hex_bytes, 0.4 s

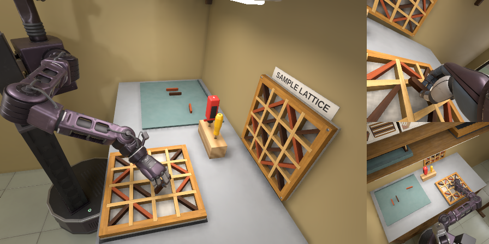R -46 556 380, 24 97 -8, 80 -24 -54, 8, tips 13 29 105, 20 50 105, 6 49 106, -8 35 48, -18 34 44. Base. Camera 614, 3 61 79, 100 -5 0

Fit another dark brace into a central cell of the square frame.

7F87ED81D7C0801777FFF800800800800800800800800800800800800800800800800800800
